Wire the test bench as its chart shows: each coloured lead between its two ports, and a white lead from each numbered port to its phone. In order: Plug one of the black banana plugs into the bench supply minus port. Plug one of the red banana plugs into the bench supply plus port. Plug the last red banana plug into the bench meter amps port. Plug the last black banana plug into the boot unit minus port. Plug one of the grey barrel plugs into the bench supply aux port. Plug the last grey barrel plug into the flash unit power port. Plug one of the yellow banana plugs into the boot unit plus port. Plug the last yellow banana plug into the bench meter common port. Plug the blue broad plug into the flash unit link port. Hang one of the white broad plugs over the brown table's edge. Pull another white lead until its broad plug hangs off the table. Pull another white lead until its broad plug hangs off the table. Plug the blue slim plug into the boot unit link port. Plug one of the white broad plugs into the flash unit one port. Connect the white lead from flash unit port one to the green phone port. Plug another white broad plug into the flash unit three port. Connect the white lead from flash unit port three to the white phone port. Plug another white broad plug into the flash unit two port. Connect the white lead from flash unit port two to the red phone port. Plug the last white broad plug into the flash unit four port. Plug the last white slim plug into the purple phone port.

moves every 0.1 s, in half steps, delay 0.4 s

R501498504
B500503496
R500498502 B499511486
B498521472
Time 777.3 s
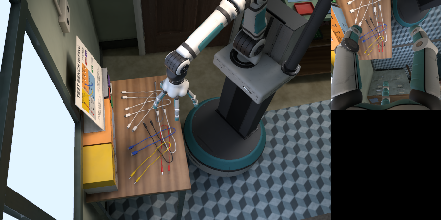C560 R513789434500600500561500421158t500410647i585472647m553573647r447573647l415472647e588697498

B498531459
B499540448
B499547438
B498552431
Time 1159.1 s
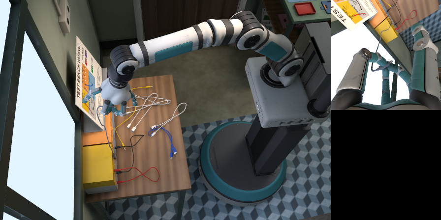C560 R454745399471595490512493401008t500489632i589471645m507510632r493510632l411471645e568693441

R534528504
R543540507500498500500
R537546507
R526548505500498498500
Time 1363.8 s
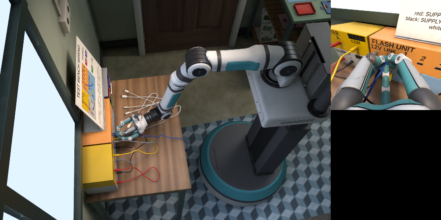C560 R444861430410514458482576562008t500490646i509497645m509510646r493509645l486494646e536757459

R486494498
hold
Ri485505490m489486489r510487490l516508489
hold
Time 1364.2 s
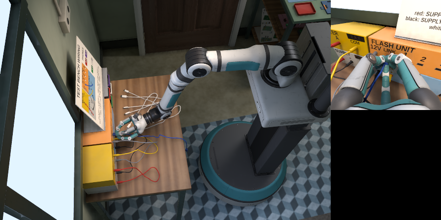C560 R444861430410514458482576562008t500490646i509497645m509510646r493509645l486494646e536757459

hold
R498496500
R502496500t500509495i489504493m492489493r508490493l512506493
R502496500t500503499i496501498m497496498r503496498l504502498
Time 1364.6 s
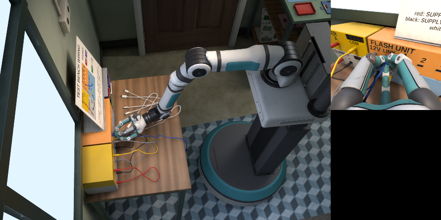C560 R443861430410514458482576562008t500490646i509497645m509510646r493509645l486494646e536757459

R502496500t500499500i500499500m500501500r499500500l499500500
hold
Rt500499499i500500499m500500499r499500499
Ri501500499m500500499r500500499l499500499
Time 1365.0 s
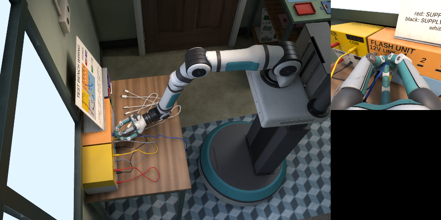C560 R443861430410513458482576562009t500489646i510497646m510511647r493510646l486494646e536757459

Rt500497499i503499499m501502499r499502499l497499499
Rt500493500i506498500m503505499r496505500l493498500
Rt500493501i506498501m504506500r495506501
Ri506498501m502504501r497504501l496500501
R506496503t500497501
R515494508i503499501m499500501l500501501
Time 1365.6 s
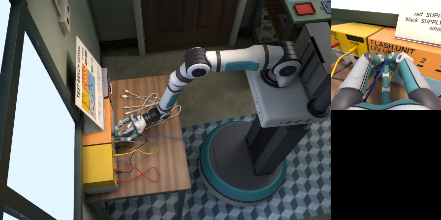C560 R443860430410513458482576562016t500485645i513496645m511514646r491512645l482493645e536757458

R526490515t500497500i503499501m500501500r499502501l499500501
R539486523500500498500t500494500i506498501m502504500r496505501l496499501
R551476527t500493500i507498500m503505500r496506500l495499500
R563456532501498494500t500495500m503504500l496499500
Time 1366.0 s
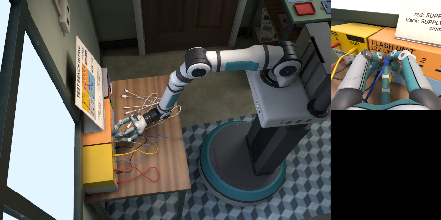C560 R444860431410513458482576562026t500480647i519494646m513518647r488516646l478493646e536756459

R570440537501500488500
R579430544502504484500
R588432551502508480500
R595444560503514476500
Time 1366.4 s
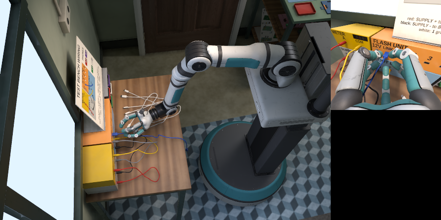C560 R453856435411515458483576563036t500474647i524492647m515521647r485521646l475492647e536750461

R598458569505520472500
R598470571506524470500
R598476571506526470500
R592480568505526472500
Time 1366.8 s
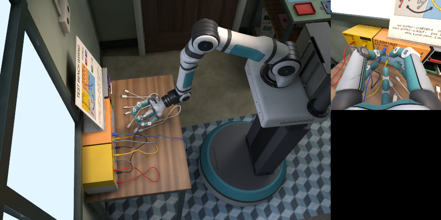C560 R473841448412530464499576565039t500472647i526492646m516522646r484522646l474492647e544722469

R583482561505524476500
R561486546502518484500
R537492529501512490500
R516496514
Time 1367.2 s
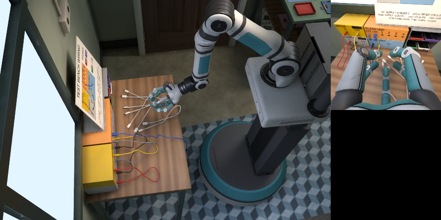C560 R494837463415550482527570566039t500472647i526492646m516522647r484522646l474492647e556704474

hold
hold
hold
hold
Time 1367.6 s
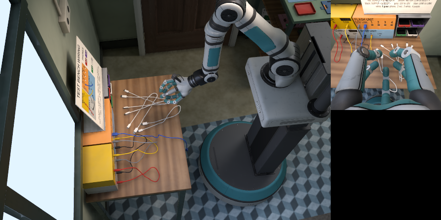C560 R503835470418557490539567564039t500472647i526492646m516522647r484522646l474492647e561698475

Rt500497501i504498502m502502501r498503501l496498502
Rt500482505i519493505m511514505r489514505l477492506
Rt500464505i558481500m524532505r479529505l452484503
Rt500447500i576475485m528539501r470542501l432478490
Rt500455496i565479479m527538496r475535497l441481483
Rr481526495
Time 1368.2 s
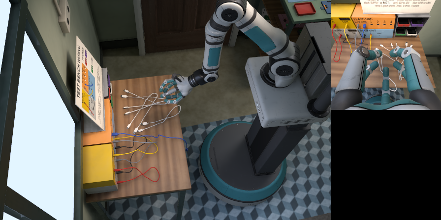C560 R503835470418557490539567564048t500468648i531490649m519525648r481526648l468490649e561698475

Rt500488497
Ri507498495l488496491
Rt500498499i504499497m501502499l491497493
Rt500500499m501501499l493498494
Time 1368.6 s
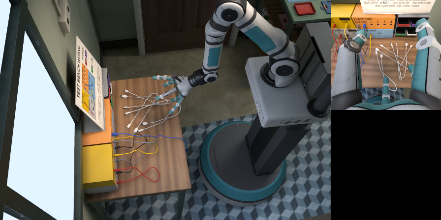C560 R503835470418557490539567564153t500414648i606466635m549568649r452567649l400468639e561698475

R500502500504498497500t500504499m499498499r502497499
R492506497511494491500t500508500m496495500r504494500
R481516494522486483500t500510500m494492499r506492499
R469528490536476472500t500511500m494491499r506492499
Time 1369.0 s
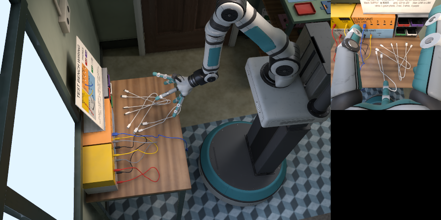C560 R503835470418557490539567564158t500410647i613463629m552573647r447573647l389464631e561698475

R460536485543468463500t500509500m494491500r506491500
R454538484545464459500t500507500m494492500r506491500
R452540484542462457500t500505500m494491500r506491500
R452542482532460452500t500505500m493491500r507491500
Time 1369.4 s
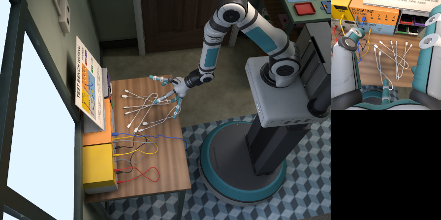C560 R499839469427568493538550578143t500421647i613463629m546564647r453564647l388464629e562696471

R450544482525458447500t500506500m493490500r507491500
R450544484519458448500t500507500m493490500r507491500
R454544484512460453500t500508500m493490500r507490500
R460546485505466458500t500508500m493490500r507490500
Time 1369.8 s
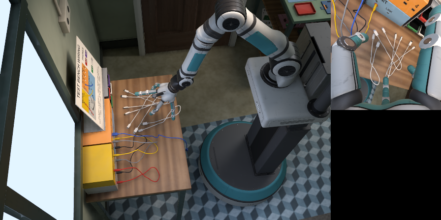C560 R490848465450586499525516595123t500428647i613463629m540555646r460555647l388464629e560698466

R469552490502472466500t500509500m493491500r507490500
R481558494501480478500t500508500m493490497r507490497
R488564497499488488500t500509500m493490493r507490493
R496566500t500509500m493491490r507491490
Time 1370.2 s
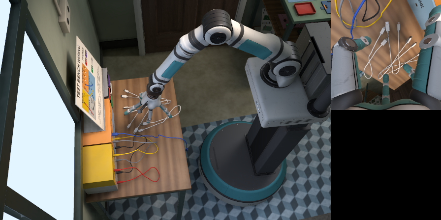C560 R480859461484599501497498600100t500437647i613463629m532544646r468545647l388464629e550711462

R500562502t500510500m494492489r506492489
R502548502t500511496m494492492r506492492
R502532502t500512492m494492496r506492496
R502514500500500500500t500511488m494492498r506492498
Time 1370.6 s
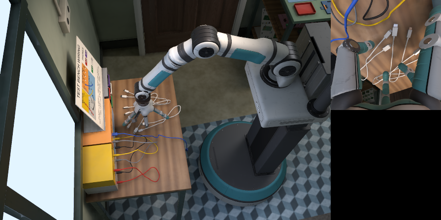C560 R476872460500600501483499599073t500447647i613463629m524532642r476532642l388464629e541729461

Rt500511489m497495499r503495499
Rt500510493m498497499r502497499
Rt500509497m499499500
R502498502t500507499r501499500
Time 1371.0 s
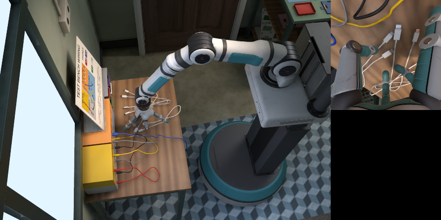C560 R476882460500600501483499599047t500461641i613463629m516523633r484523633l388464629e538738461

Rt500501501
Rt500500499i499500501m497496498r503496498l502500502
Rt500502500i500500499m500499500r501500500l499500500
R502502502t500505498i499500501m498498499r502498499l501500501
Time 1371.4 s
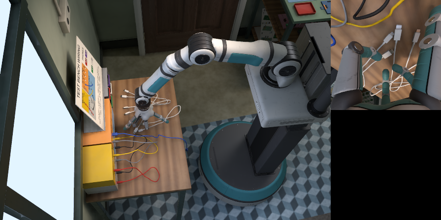C560 R476882460500600501483499599032t500474632i613463629m514519632r486519632l388464629e538739461

R502512502t500508496i496501503m498497497r502497497l504501504
R502522502498500500500t500501501i503499497m501501501r499501501l499500499
R502528502i503499497l497499497
R502530502i503499497l497499497
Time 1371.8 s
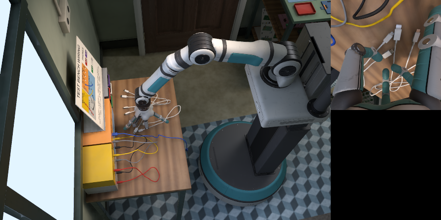C560 R476882460500600501483499599028t500477632i611464631m512517632r488517632l388464630e538739461

R502526502
R502518502
R500512502m500501500
R500510502
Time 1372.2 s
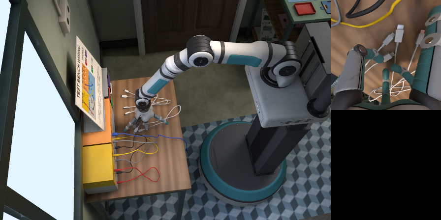C560 R476888460500600500483500599028t500478633i613463629m513517632r487518632l388464630e537744461

hold
hold
hold
Rt500501499r500499500
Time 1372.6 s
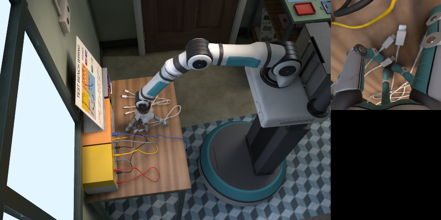C560 R475892460500600500483500599028t500478633i612463629m513518632r487518633l388463629e537747461

Rt500505499m498498501r502497500
Rt500505500m498497501r503496500
Rt500505500r503496500
Rt500504500m498497501r503496500
Rt500505500m497496500r503496500
